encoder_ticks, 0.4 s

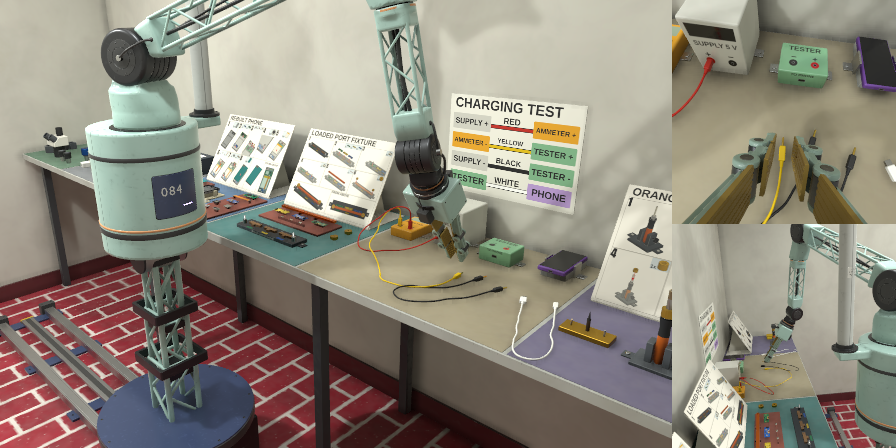R joints -23 64 105 -86 -29 22, 708 467 84, 0 53 -85, 100 -1 0, 24. Torso joints 325. Base. Camera 1479 -757 670, -66 67 -34, 71 70 -1
1787,2771,3245,1074,1713,2297,24,325,0,0,2048

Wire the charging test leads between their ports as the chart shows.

1790,2815,3211,1059,1707,2277,24,325,0,0,2048
